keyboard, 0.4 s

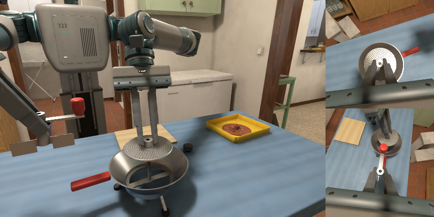R -224 138 320, 41 88 22, 45 1 -89, 19. L -36 207 391, 9 91 -40, -97 0 -23, 21. Base. Camera 346, 0 32 95, 100 1 0

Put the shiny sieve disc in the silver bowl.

R> x19 L> f48 x21
